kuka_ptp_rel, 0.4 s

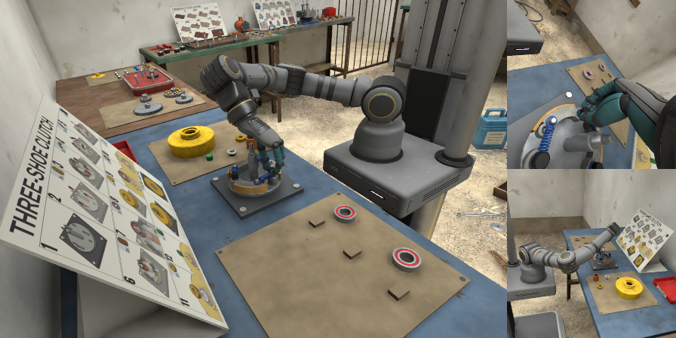R joints 57 82 107 87 -46 93 -63, 451 42 64, -4 3 -100, -22 97 4, 7, tips 13 28 105, 21 48 106, 5 48 105. Torso joints 369. Base. Camera 731 495 405, -39 -75 -54, -86 51 -8

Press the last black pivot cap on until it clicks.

PTP_REL {A1 0.16, A2 0.20, A3 -0.25, A4 0.35, A5 -0.14, A6 -0.30, A7 -0.09}
GRIP(0.0)
